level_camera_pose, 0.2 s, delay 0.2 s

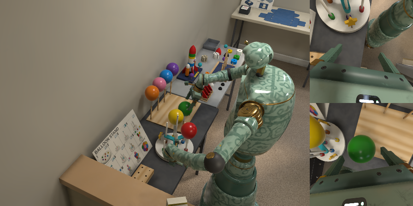R 276 1288 1624, -37 93 -1, -5 0 100, 110. L 178 1355 1160, 24 87 43, 87 0 -49, 110. Base. Camera 1497, 2 62 78, 100 -4 0
R569822656463593499495500600110 L545839540524587543587500451110 B500500500

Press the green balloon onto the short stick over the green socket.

R565833656464593499495499600110
